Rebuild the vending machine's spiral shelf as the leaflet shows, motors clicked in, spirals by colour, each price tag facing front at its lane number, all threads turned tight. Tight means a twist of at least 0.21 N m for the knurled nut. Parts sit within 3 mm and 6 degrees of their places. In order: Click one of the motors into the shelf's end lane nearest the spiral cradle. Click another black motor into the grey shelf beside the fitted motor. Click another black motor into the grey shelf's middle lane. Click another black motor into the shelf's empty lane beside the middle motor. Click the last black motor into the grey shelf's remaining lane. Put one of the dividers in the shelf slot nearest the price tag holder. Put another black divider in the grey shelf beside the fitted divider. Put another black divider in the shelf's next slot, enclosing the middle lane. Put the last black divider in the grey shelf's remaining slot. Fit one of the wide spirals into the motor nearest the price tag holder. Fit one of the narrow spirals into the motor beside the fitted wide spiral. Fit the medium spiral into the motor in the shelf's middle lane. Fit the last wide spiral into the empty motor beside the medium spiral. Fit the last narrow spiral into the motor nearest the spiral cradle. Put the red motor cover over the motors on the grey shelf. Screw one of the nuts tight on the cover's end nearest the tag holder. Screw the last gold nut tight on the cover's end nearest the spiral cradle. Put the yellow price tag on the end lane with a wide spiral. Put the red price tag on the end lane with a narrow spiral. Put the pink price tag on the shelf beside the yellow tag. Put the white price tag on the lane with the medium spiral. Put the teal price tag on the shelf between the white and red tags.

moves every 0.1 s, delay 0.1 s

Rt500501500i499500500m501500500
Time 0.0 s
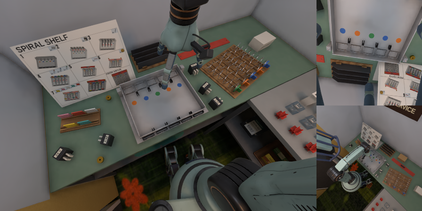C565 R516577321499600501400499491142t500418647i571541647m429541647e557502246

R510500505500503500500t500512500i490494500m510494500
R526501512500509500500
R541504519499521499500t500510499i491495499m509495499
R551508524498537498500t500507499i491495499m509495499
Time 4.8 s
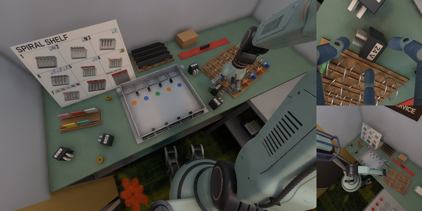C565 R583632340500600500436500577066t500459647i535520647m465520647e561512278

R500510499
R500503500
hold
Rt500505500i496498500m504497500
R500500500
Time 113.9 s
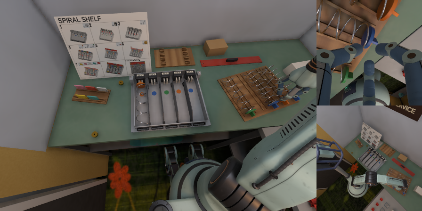C565 R648625322506598482532481407024t500480647i517510647m483510647e587521283

R499518500500501499500
R501519497
R502516494
R502514492
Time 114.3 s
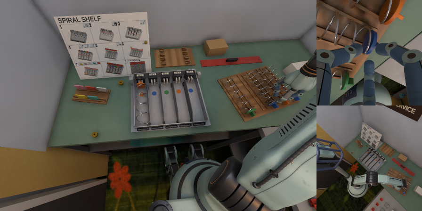C565 R648630321507598482531480407024t500480647i517510647m483510647e589523284

R502511492
R502507495
hold
hold
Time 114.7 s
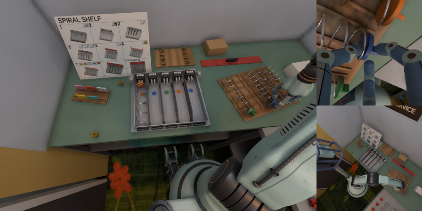C565 R649635318507598482531481407023t500481646i517510647m483510647e590524285

Rt500505500i496498500m505498500
hold
Rt500505500i495498500m505497500
Rt500499500i495497500m505497500
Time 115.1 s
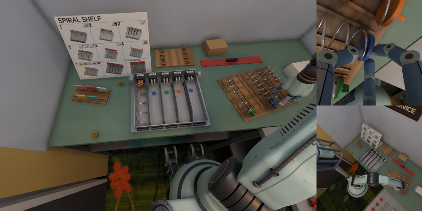C565 R649635318507598482531481407016t500485647i514508647m487508647e590524285

Ri495497500m505497500
Ri495497500m505497500
Ri495497500m505496500
Ri495497499m506496499
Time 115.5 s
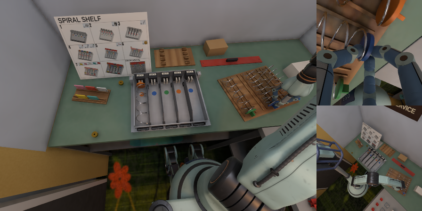C565 R649635318507598482531481407009t500483647i509505647m492505648e590524285

Rt500502499i498498498m503498498
Rt500508497i491495494m509494494
Rt500515493i483491488m517490487
Rt500518491i479488485m521488484
hold
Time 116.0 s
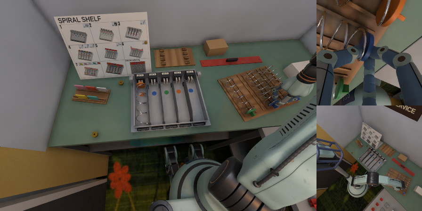C565 R649635319507598482531481407004t500484646i506504646m494504646e590524285

hold
R500489500
R500476500
R500462500501500500500
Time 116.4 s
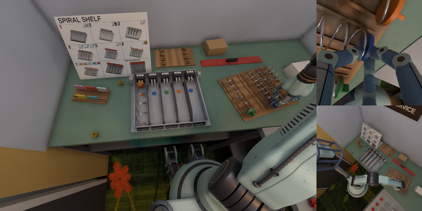C565 R649634318507598482531480407003t500485646i506503646m495503646e590523284

R496455501501499500500
R477458504500495500500
R457468508499489500500
R444482511499479501500
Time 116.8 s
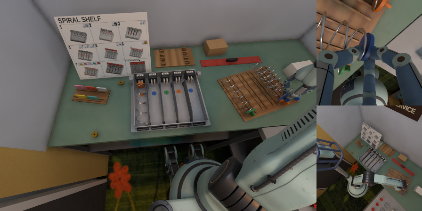C565 R642615320509598483536481409003t500485646i506503646m495503646e578514277

R440493511500471501500
R438498511500466501500
R439499511500463501500
R439500512500462501500
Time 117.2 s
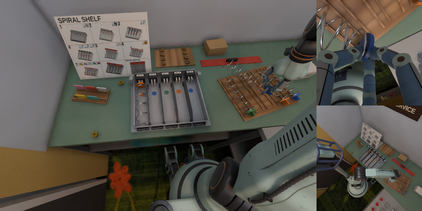C565 R620612324515598487567480428003t500485646i506503646m495503646e566509270

R439500511500462501500
R440500511500463502500
R439501511500463502500
R439501511500462502500
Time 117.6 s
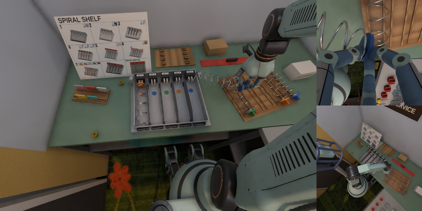C565 R591612330520598497596480482003t500485646i506503646m495503646e556505260

R439500512500462502500
R440500512500463501500
R440501512500463501500
R440501511499462502500
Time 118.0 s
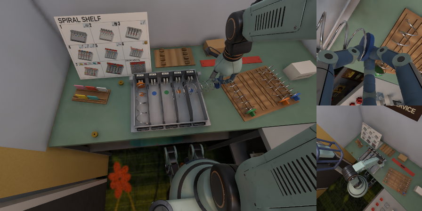C565 R568612334519598507593480530003t500485646i506503646m495503646e554504257

R439500511499462502500
R439500512500462501500
R440501512500462501500
R439501512499462502500
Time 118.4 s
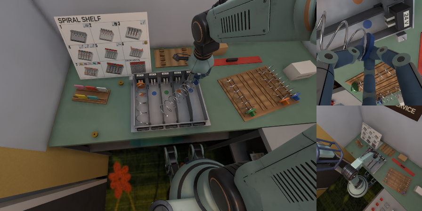C565 R538612340512598516557480580003t500485646i506503646m495503646e551505260

R440501513499463502500
R439502513500465501500
R439505512500469501500
R444513511500478501500
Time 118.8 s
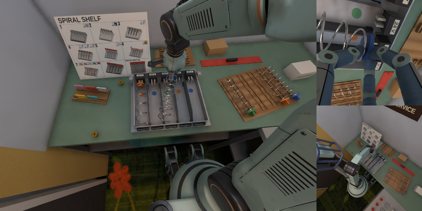C565 R515612344504598519515481597003t500485646i506503646m495503646e547507265

R454521510500486501500
R472524506500493501500
R490523503
R499515500
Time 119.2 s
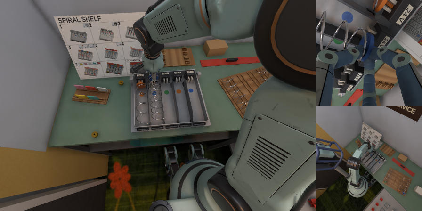C565 R496619347499598519492481598003t500485646i506503646m495503646e539512275

hold
hold
hold
R500509501499500500500
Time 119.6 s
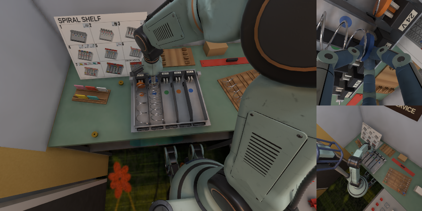C565 R495623348499598520491480598003t500485646i506503646m495503646e538513276

R500517502
R500518502499501500500
R500514501
R500512500
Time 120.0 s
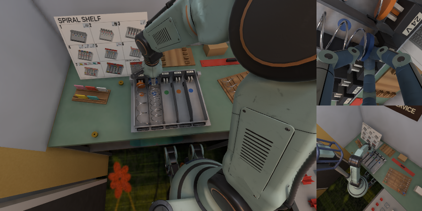C565 R495628348499598518492481598003t500485646i506503646m495503646e536515279

R500511500
R500508501
R500505502
R500502502
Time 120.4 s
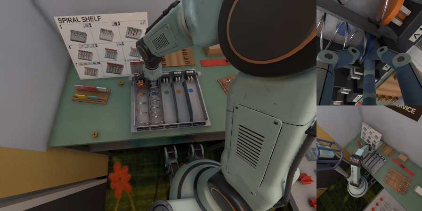C565 R495633349499598518492482598003t500485646i506503646m495503646e535517282

R500501501
hold
hold
Rt500509496i490494493m511494493
Rt500501500i499500500m501500500
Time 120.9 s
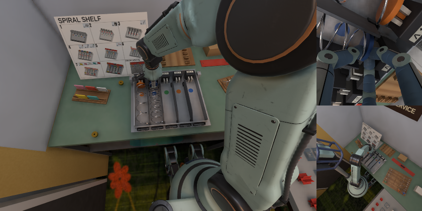C565 R495634349499598518492482598002t500485646i506503646m495503646e534517282

Rt500498500i502501500m498501500
Rt500496499i503502500m496502500
Rt500495499i508505500m490506500
Rt500495500i509506501m489507501
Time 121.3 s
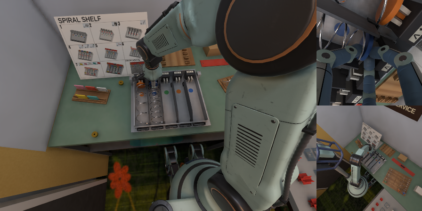C565 R495634349499598518492482598011t500479646i509505645m491505645e534517282

Rt500496500i509506501m489507501
Rt500499500i505503501m495503501
hold
Ri503502501
Rt500501500
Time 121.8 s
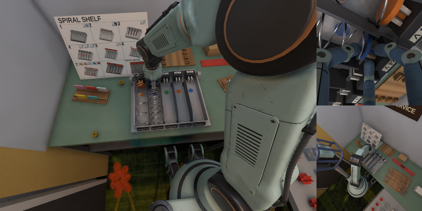C565 R495634349499598518492482598025t500477646i516509646m483510646e534517282

Rt500504500
Ri502502501
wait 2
Ri502503501m500501501
hold
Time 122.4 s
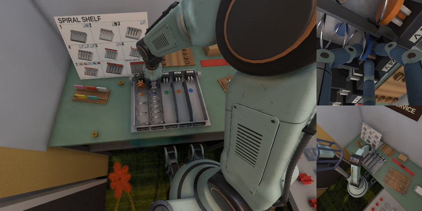C565 R495634349499598518492482598023t500480646i517509647m483510647e534517282

Ri501503502
hold
Rt500501500
R500499499
R500495497m501501500
R500492495t500501500m501500499
R500491493i500499499
R500493495i499498499m500499500
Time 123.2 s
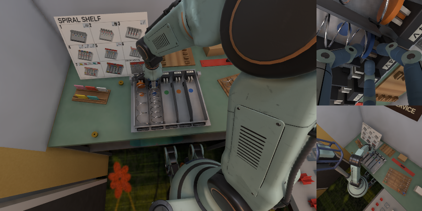C565 R496632348499598518492482598024t500481647i517511648m483510647e535516281

hold
R500500499t500499500
hold
hold
R500489500
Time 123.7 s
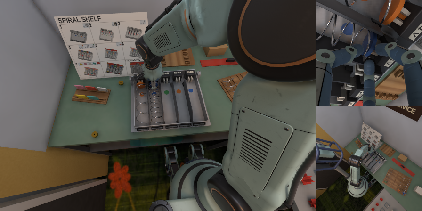C565 R496630346499598518492482598023t500481647i517510647m483510647e536515279

R502477499500501500500
R516470495500505500500
R533471491500513500500t500497500i502501500m498501500
R549480487501526500500
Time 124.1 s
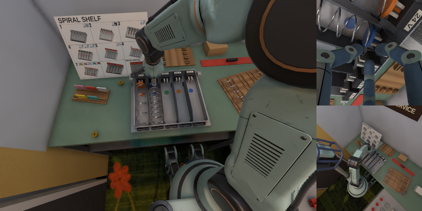C565 R498622345499598518495481598023t500481647i517510647m483510647e540512274

R559489483502539499500t500498500
R562496482501546498500
R563499482501550498500
R562500482501550497500
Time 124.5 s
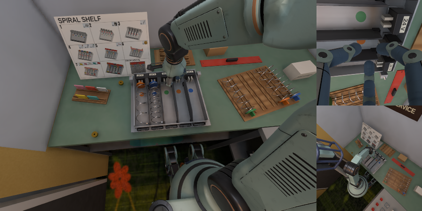C565 R522616339509598518545480587027t500478647i518511647m482511647e549506263

R564500482501551497500
R564501483501550497500
R564501483500550496500
R564500482499551496500
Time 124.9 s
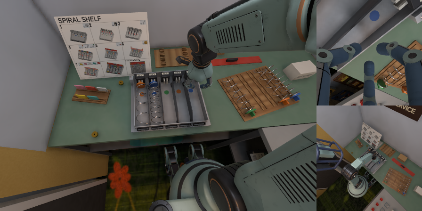C565 R550616331521597508592478534027t500478647i519511647m481511647e553504257

R565500482499551496500
R565501483499551496500
R565501483498550496500
R565501483498550497500
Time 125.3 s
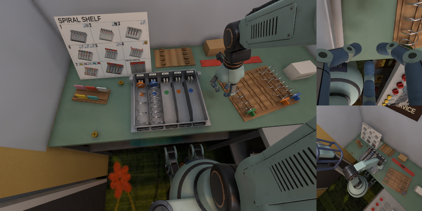C565 R578616323523597489589475462027t500478647i519511647m481511647e555505260

R566502483498549497500
R563507483498540497500
R556513484498529497500
R538520489499516498500
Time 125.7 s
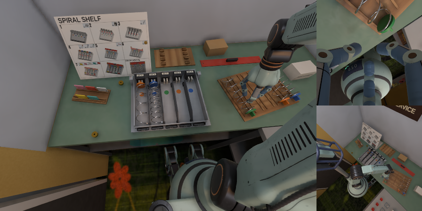C565 R605618315512596474545471415027t500478647i519511647m481511647e562508269

R519523495499506499500
R506515498
R502505500500500499500
R500501500
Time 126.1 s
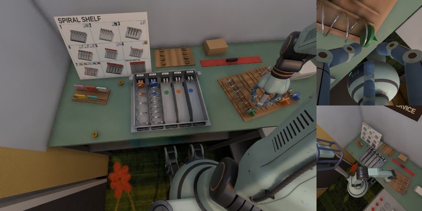C565 R616625312509595471531469410027t500478647i519511647m481511647e569512275

hold
R500502500
R500508499501500499500
R500516498501500498500
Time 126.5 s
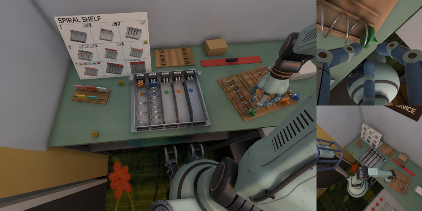C565 R616626312509595471531470410027t500478647i519511647m481511647e569512276

R501517496
R502515493
R503513492
R503511491
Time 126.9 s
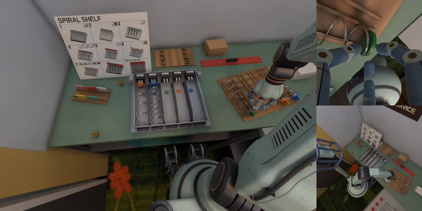C565 R616632310511595472530470410027t500478647i519511647m481511647e571513278

R502506495
hold
hold
Rt500505500i495497500m505497500
hold
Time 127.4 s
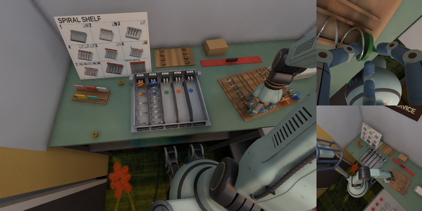C565 R617635308511595472530470410027t500478647i519511647m481511647e572514278

Rt500505500i494497499m505497499
Rt500505500i494497499m506497499
Rt500505500i495497500m505497500
Rt500501500i496497500
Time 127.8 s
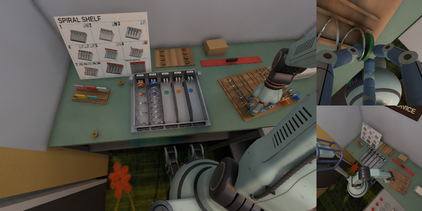C565 R617635308511595472530470410015t500484647i512507647m487507647e572514278

Rt500504498i496497498m504497498
Rt500511494i489493492m511493492
Rt500517491i482489487m518489487
Rt500517490i482488486m518488486
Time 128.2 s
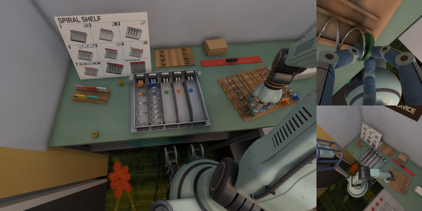C565 R617635308511595472530470410006t500486646i507506645m493506645e572514278

R500500500500500499500i484488488m516488488
Rt500516492
R500500500500500500500
hold
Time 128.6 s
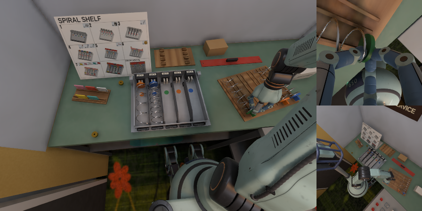C565 R617635308512595472530470410004t500487645i506506644m494506644e572514278

hold
R500489500
R500476500
R499462500
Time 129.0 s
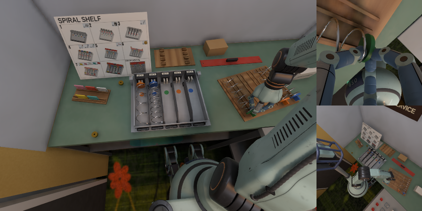C565 R617634308511595472530470410004t500487646i506506644m494506644e571513277

R496453501500498500500
R481453507500490500500
R465461514500480500500
R457474517500471501500
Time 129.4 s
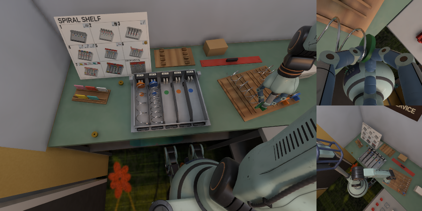C565 R613615309513595473536470411004t500487646i506506644m494506644e563508267

R455486516500465502500
R455495516500462502500
R455498517500462502500
R455500517500461502500
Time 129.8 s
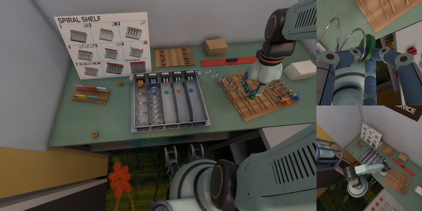C565 R592607317525596484578471445003t500487646i506506644m494506644e554504255

R456501516500462502500
R455501516500462502500
R456501516500462502500
R456501516500461502500
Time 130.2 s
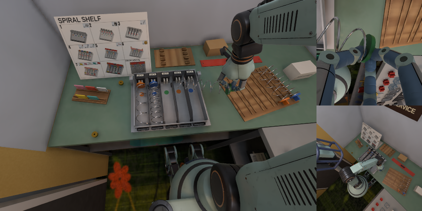C565 R575607324529596498595471489003t500487646i506506644m494506644e554503251

R456501517499461503500
R455501517499461502500
R455501518499462502500
R456501518499462502500
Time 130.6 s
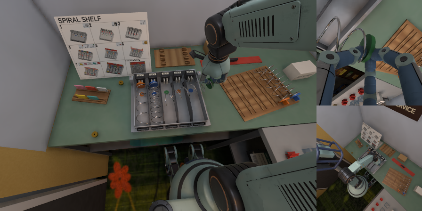C565 R554607332524596514583473549003t500487646i505506644m494506644e554503251

R457502517499461502500
R456502517499461502500
R455503518499461502500
R455507518498461502500
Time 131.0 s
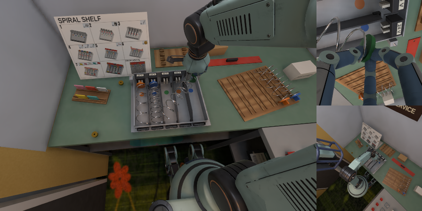C565 R534608340512597522543475587003t500487646i505506644m494506644e552504256

R456512518499463501500
R459522517499470501500
R464532514499478501500
R479533508500489501500
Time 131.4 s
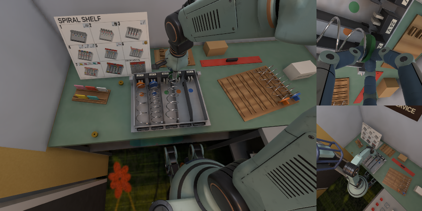C565 R518613346502597523501477597003t500487646i505506644m494506644e548507264

R493528503500496501500
R499516500
hold
hold
